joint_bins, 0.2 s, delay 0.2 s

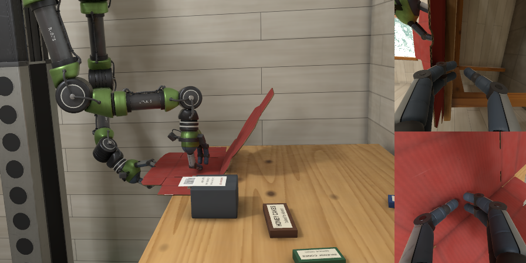R joints -16 5 86 -6 -96 -55, 498 -52 803, 18 50 -85, 28 80 53, 9, tips 0 -12 144, 12 14 146, -12 14 146. L joints -72 -21 72 -63 -45 105, 337 42 736, 98 -20 -7, -6 2 -100, 13, tips 0 15 145, 12 -15 147, -12 -14 147. Torso joints 687. Base. Camera 673 -1435 1187, -13 97 -19, 99 12 -4

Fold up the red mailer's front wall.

128 128 128 128 128 128 84 128 127 128 128 128 128 128 128 128 129 126 135 138 128 118 27 128 128 128 128 128 128 128 128 128 128 128 128 128
